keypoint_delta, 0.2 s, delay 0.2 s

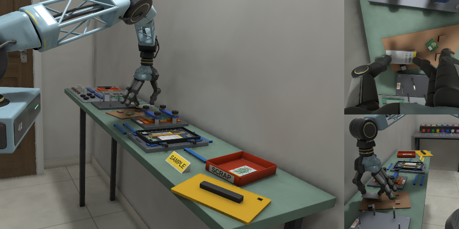R -110 303 1491, 0 100 0, -85 0 -53, 56, tips 0 -39 176, 30 106 172, 0 40 178, -30 103 173. Camera 360, 2 23 97, 100 -8 0

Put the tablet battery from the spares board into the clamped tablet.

R500496500488501493513501509t500530490i500501499m500454483r500496502
